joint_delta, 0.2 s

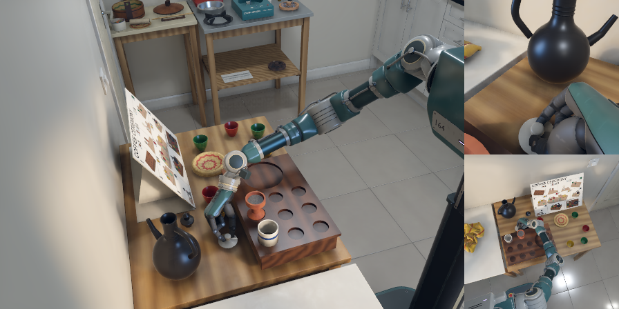R joints 32 33 -33 60 86 -48 -15, 616 -179 879, -12 55 -83, 98 22 0, 4, tips 15 33 124, 16 60 125, 7 44 64, -10 41 57, -22 41 52. Torso joints 849. Base. Camera 775 615 1836, -19 -76 -63, -96 28 -6

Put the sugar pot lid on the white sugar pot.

R501507499514496496515496t501509497i501491497m500501498r499501499l500500500 B500500500
